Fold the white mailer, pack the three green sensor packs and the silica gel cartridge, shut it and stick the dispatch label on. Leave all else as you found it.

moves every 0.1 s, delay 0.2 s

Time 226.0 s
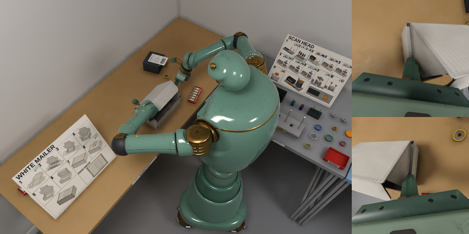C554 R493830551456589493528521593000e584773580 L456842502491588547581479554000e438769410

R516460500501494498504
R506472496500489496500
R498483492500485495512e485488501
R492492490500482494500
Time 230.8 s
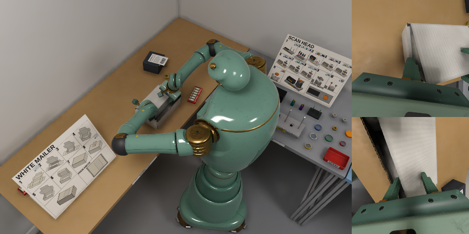C554 R477837527470593521424463554055e544777567 L456842502491588546581479555000e438769410

R504507498493500490515
R505507497494500492500
R507506496496500494524
R511504493496500493500
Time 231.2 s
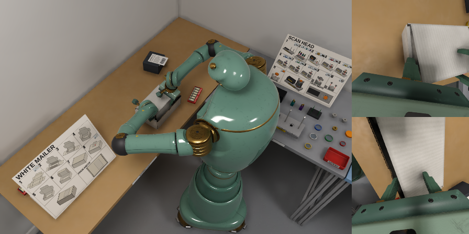C554 R479839526480597513421476556070e544777566 L456842502491588546581479555000e438769410

R513503491496500492500
R512506491495500493500
R508507494496500495500
R506508496497500496500
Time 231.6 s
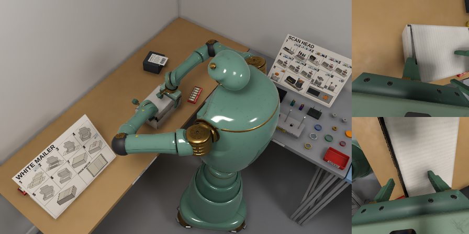C554 R483841523489599508419486557088e543777566 L456842502491588546581479555000e438769410

R505508497498500496505
R503508498
R501508500
R500506500500500500497
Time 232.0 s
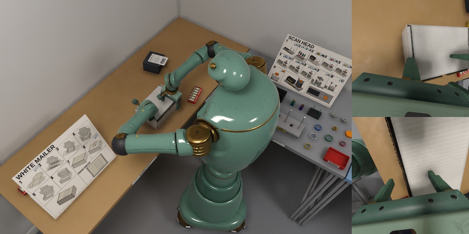C554 R485844522493600505419491557093e543778566 L456842502491588546581479555000e438769410

hold
R500502500499500499500
hold
hold
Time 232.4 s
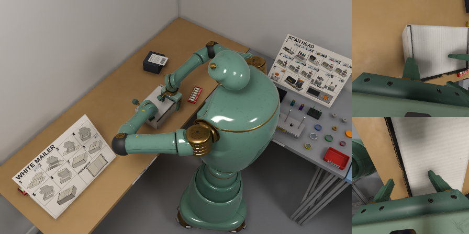C554 R485845522492600506419490557091e544779565 L456842502491588546581479555000e438769410

hold
R501486501500500499491 L495488500500502501500
R501471503501500501484 L491474501500505502500
R501470509505501506500 L487473505500510504500
R504481516509502510496 L486485509499515506500
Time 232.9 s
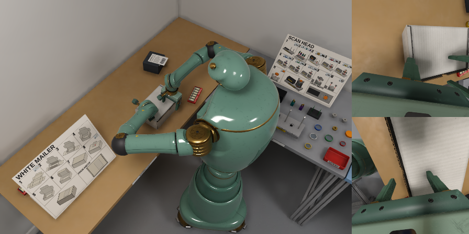C554 R485841523492600506419491557075e543775567 L455839502491588547582480553000e438766409

R505490520511502513500 L484493512499518507500
R503493522511503514495 L483496513499518506500
R503495522511503514500 L483497512499518506500
R504496521511503514495 L484497511499519507500
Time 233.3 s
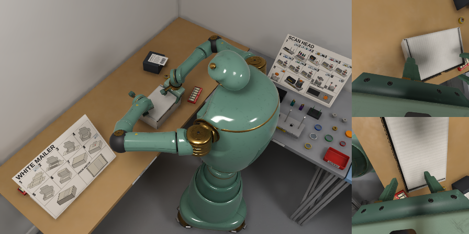C554 R486834529478596519423471557066e549772571 L449833505494588547593488534000e437762411

R505495521512502515500 L484497512499519507500
R505495521512502515495 L484498512499518507500
R505495521511502514500 L484498512499518507500
R504495522511502514495 L484498512499519506500
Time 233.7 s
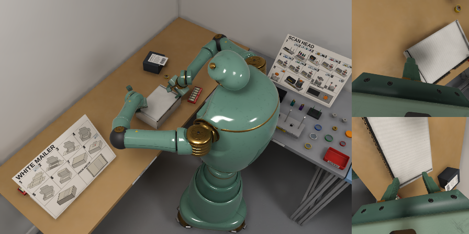C554 R488832538460585535434447553056e557774574 L442832511499588547600497508000e438762415

R504494524511502514500 L484497511499518506500
R505495526511502515494 L484497511499518507500
R504496531511501515500 L484498511499518507500e503502516
R503497535511499514496 L484498512499519507500
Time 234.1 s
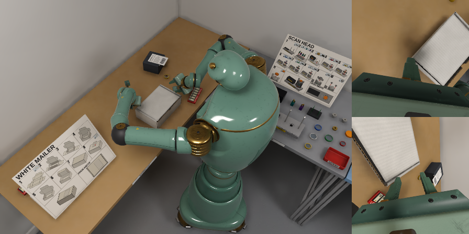C554 R489829548445568549448427544045e566777577 L435831516503589545598506482000e439764421

R501500543510496512500 L484497512499519507500
R499503550507494510497 L484498511499518507500
R496505552504491507500e532480508 L484498511499518506500
R494507551502490504497e525479506 L485498511499517506500
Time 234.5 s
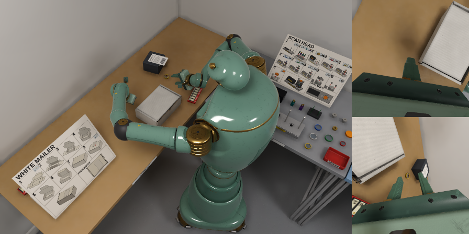C554 R490829564433549556462413531038e579775580 L428830521506590542588515456000e441766429

R493509551501489502500e520482504 L490498507500511504500
R493509552501489502497
R493508552501489502500
R493508550501489502500
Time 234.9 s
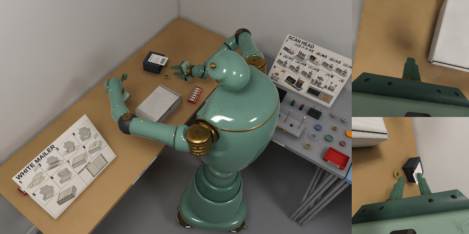C554 R488832586423543547463410523032e587768581 L423830525508591540577520439000e443767435

R494507543501490502500
R497506535500493501500
R499503520500496500500
R500501507500499500503
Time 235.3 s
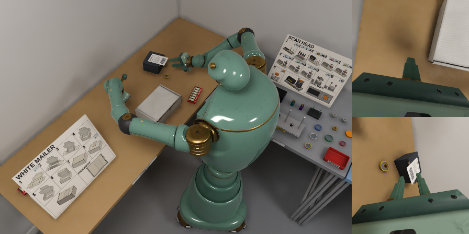C554 R486836605416540536463408516032e590770581 L423830525508591540577520439000e443767435

hold
R499499500500500500496
hold
hold
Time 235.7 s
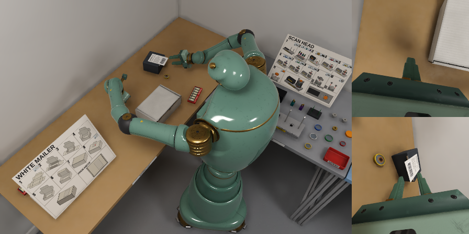C554 R486837608415540534462409515035e590771581 L423830525508591540577520439000e443767435

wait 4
R501499499
hold
hold
hold
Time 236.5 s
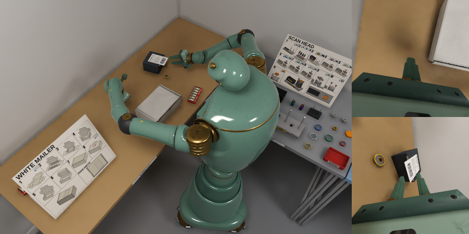C554 R486836608415541534462409515030e590771581 L423830525508591540577520439000e443767435

R494505503502500506500
R488510507504500512503e492531492
R485514508505500513500
R483511508504500511494
R483508506503500508500
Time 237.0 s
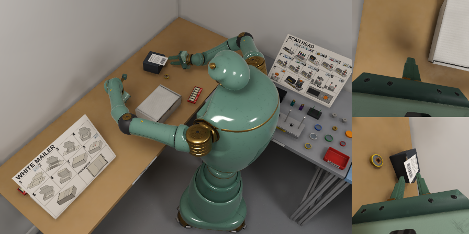C554 R482839611411530535472405512033e587780578 L423830525508591540577520440000e443767435

R485505505
R491502502501500502500
hold
R501500500
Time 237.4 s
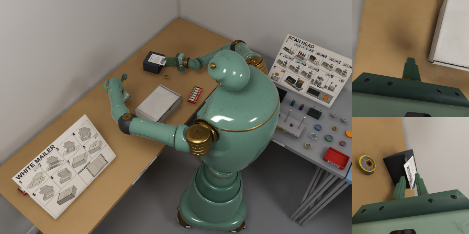C554 R476842613409521536481402508026e580786576 L423830525508591540577520440000e443767435

R501499500500500500474
hold
hold
hold
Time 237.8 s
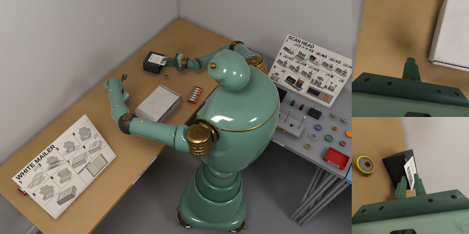C554 R476842613409520536481402507000e580786576 L423830525508591540577520439000e443767435

hold
hold
R503489499499500499500
R505475499499500498500
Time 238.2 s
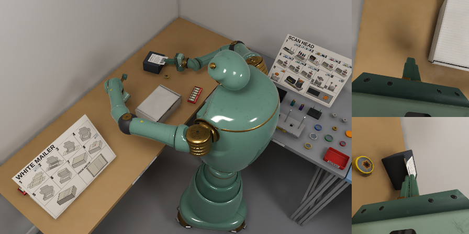C554 R476842613409520536482402507000e580786576 L423830525508591540577520439000e443767435

R510460497498500495500
R512454494497500492500e522456514
R515453489496500490500
R515458483496500490500
